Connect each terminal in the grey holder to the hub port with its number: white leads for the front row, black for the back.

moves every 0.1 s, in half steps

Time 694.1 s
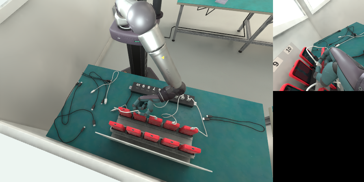C563 R492652293453535419414502550000t519536605i518556608m506546563r489543556l478541551e498567354

R499506502508502496500
hold
R500506503
hold
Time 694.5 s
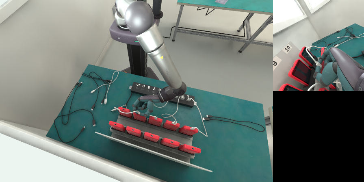C563 R492652293453539421414501551000t519536605i518556608m506546563r489543556l478541551e496567354

hold
R501506506492498501500
R501506508485494504500
R501506508486486499500
R500506507490480493500
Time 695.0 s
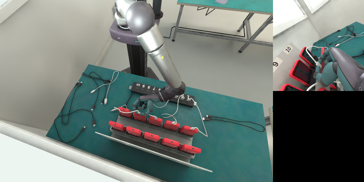C563 R492652294455534418413503549000t519536605i518556608m506546563r489543556l478541551e497567354

R498506506498484489500
R498506503507492488500
R499506502512508491500
R500506500515520496500
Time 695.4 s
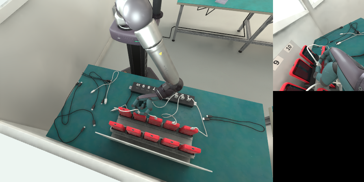C563 R492652294461537416411507544000t519536605i518556608m506546563r489543556l478541551e495563355

R502506501516526502500
R502506501514524508500
R503506502511510513500
R503506502504496515500
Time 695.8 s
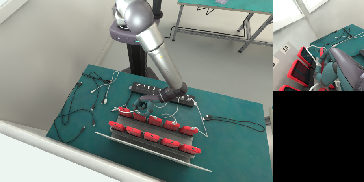C563 R492652294451542424416502555000t519536605i518557608m506546563r489543556l478541551e496567354

R502506504499482514500
R501508506493474512500e509502502
R501508506488476509500
R501508506485484504500
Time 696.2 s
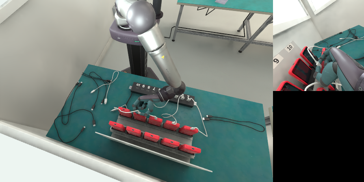C563 R492652293456537418411496546000t519536605i518557608m506546563r489543556l478541551e498566355

R501508506485498497500
R501508506489510492500
R499506504497514490500
R499506502507510490500
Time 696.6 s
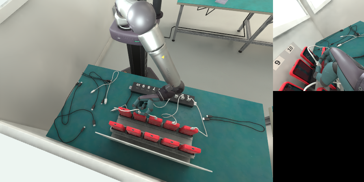C563 R492652294456533416412501547000t519536605i518557608m506546563r489543556l478541551e498567354

hold
hold
R500506503
hold
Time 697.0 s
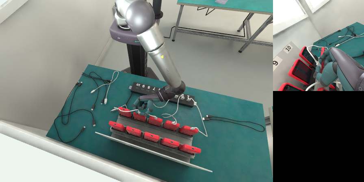C563 R492652294455537419413502549000t519536605i518557608m506546563r489543556l478541551e497566354

hold
R500506500510500497500
R500506500517498497500
R500506500516490502500
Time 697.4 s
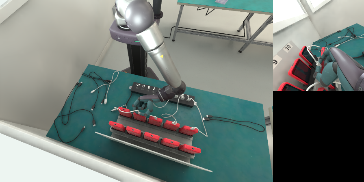C563 R492652293456541420413500549000t519536605i518557608m506546563r489543556l478541551e496566355

R502508501508482509500
R502508504499482512500
R504508505492492511500
R502508507487510508500
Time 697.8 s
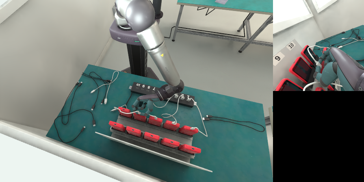C563 R492652293459539417410496543000t519536605i518557608m506546563r489543556l478541551e497565355

R502508507484524505500e519546487
R501510506484530498500
R501510506484528491500
R499508504491514486500
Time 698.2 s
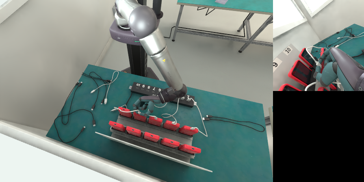C563 R492652294448533421416500555000t519536605i518557608m506546563r489543556l478541551e499570354

R498506503495496484500
R496506502502480484500
R496506502508468486500
R498504503513470489500
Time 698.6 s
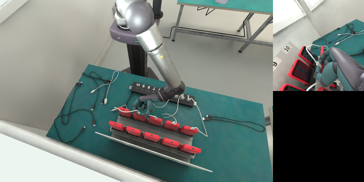C563 R492652293458537417412506547000t519536605i518556608m506546563r489543556l478541551e496566354

R499504502516478495500
R500506500516498502500
R502506501514514508500
R503506502504516511500
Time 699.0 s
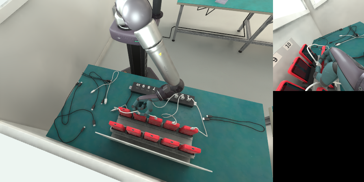C563 R492653293459543419411502546000t519536605i518556608m506546563r489543556l478541551e495563355

R502506504493512510500
hold
R501506506
hold
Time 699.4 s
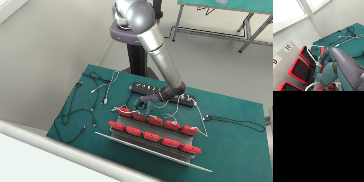C563 R492653293455538419413501549000t519536605i518557608m506546563r489543556l478541551e497566354

hold
hold
R500506503500494500500
R499508504501492498500
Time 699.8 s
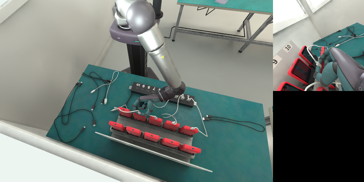C563 R492653293456538419412501548000t519536605i518557608m506546563r489543556l478541551e498566355

R500508503503502500500e496510495
R500508503501512498500
R500510503500512500500
R500510503500502500500
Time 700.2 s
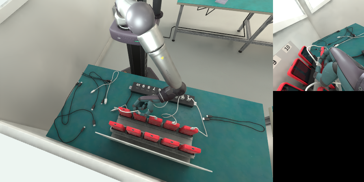C563 R492653293453538420414501551000t519536605i518557608m506546563r489543556l478541551e497567354

hold
hold
hold
hold
R499504502
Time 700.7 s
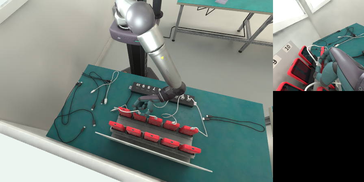C563 R492653293454538420413501550000t519536605i518557608m506546563r489543556l478541551e497567354

R499498502500500500500
Rt501511495i503488492m500499503r500499502l500500501
Rt499501499i500500497m500499506r501496504l501499503
Rt499494500i499509499m500499509r500498508l501498507
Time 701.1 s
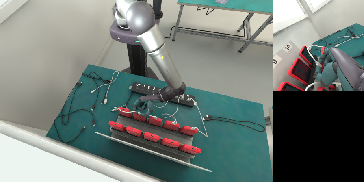C563 R492653293454539420413500550001t518535605i518558607m506544567r490540559l478541553e497567354

Rt499491502i499510500m500499505r500499507
R498500503497502500500i499509501m500500503
Ri500503500m500500502r500500502l500500502
Rt500499500m500500503
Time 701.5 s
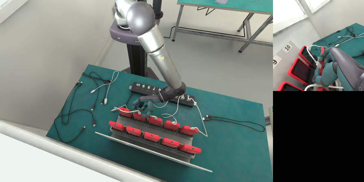C563 R492653293454538420414501550014t517527607i518567607m506544573r490540565l479539559e497567354

R499496504500500500500i500499500r500500501l500500501
R504492511m500500502
R513486519
R527474527
R539460528
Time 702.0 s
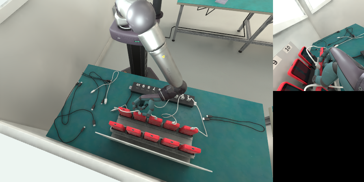C563 R494651295454538420413500550013t517527606i517567608m506544574r490540566l478539559e498566355

R546446522
R548440513
R535452506e509482512
R520470503
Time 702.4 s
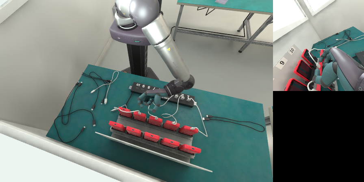C563 R501643298454538420413500550013t517527606i517567608m506544574r490540566l478539559e501561358

hold
hold
hold
hold
R507490528
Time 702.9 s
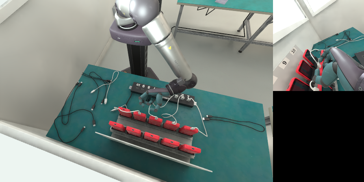C563 R502642297454538420413501550013t517527606i517567608m506544574r490540566l478539559e500561358

R515480553t500504499i500497499m500500499r500500499
R523470577t500501500i500499500m499500500r501500500e523458532
R523468584t501505498i501496498m500500499r500500499l501500499e529454539
R515474563t500499500i500500501m500500501r500500501l501500500
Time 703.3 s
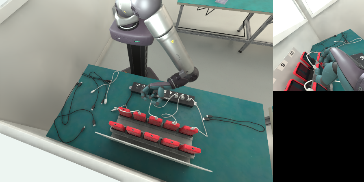C563 R505639306454538420413501550010t517529606i518565607m506544574r490540566l479539559e503556362

Rt500503499i500496499m500500499r500500499l500500499
R503494517t500498501i500501501m500500501r500500501l500500501
R500498507t500499501
Ri500501501m500500501
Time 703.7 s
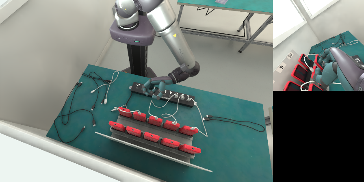C563 R506637311454538420413501550010t518529606i518565608m506544575r490540566l479539560e504553364

hold
B499501500
B493505500
B480512500
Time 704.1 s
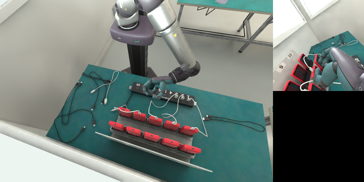C563 R507637311454538420413501550010t518529606i518564608m506544575r490540566l479539560e505553364

B466520500
B455527500
B450530500
B451530500
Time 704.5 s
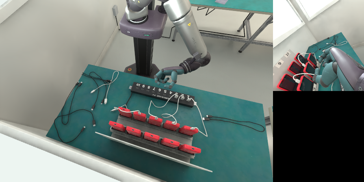C563 R524637327454538420413500550010t518529606i518564608m506544575r490540566l479539560e520553378

B457526500
B467520500
B480512500
hold
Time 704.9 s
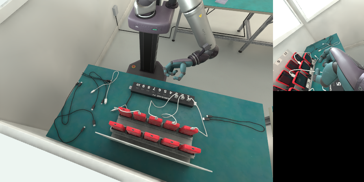C563 R534637336454538420413500550010t518529606i518564608m506544575r490540566l479539560e532553389

hold
hold
hold
hold
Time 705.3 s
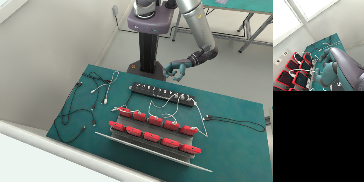C563 R533637335454538420413500550010t518529606i518564608m506544575r490540566l479539560e532553389

hold
hold
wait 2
R493502502498502496500
R484508501496506489500
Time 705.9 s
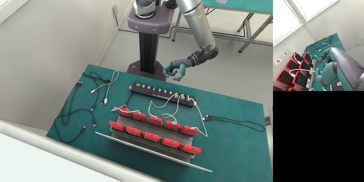C563 R533637335454538420414501550010t518529606i518564608m506544575r490540566l479539560e532553389

R472516497493514480500
R459524495489522467500
R446532495485530457500
R436540495479538447500
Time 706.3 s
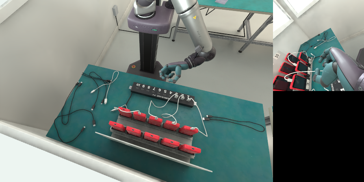C563 R527641335452541423421518559010t518529606i518564608m506544575r490540566l479539560e527552388

R428546497473548438500
R425548497467560431500
R424550499460572423500
R424548499456584418500e380480504
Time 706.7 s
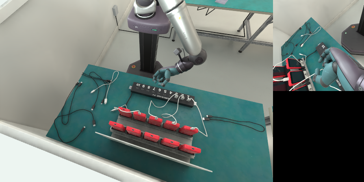C563 R516649334444547431455553572010t518529606i518564608m506544575r490540566l479539560e514549387

R428542497451596414500e372478512
R429536495448606412500e366480520
R431528489445618412500e365478532
R429518485444628414500e365480542
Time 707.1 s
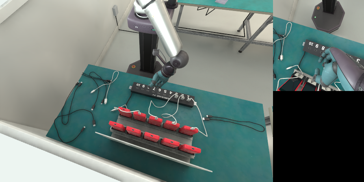C563 R505656334435558451524577559010t518529606i518564608m506544575r490540566l479539560e495546389

R427510478446636415500e369482550
R420498474448642419500e375484559
R412488468449646420500e380486566
R404478462452648423500e386488570
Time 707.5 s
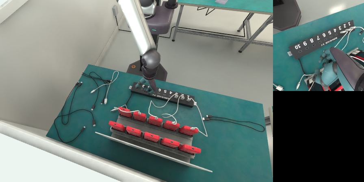C563 R493657331438576482578563498010t518529606i518564608m506544575r490540566l479539560e476543397

R394470459456646425500e394490576
R384462459459640428500e404492576
R376460463461634432500e413494578
R371458470465624437500e424496576
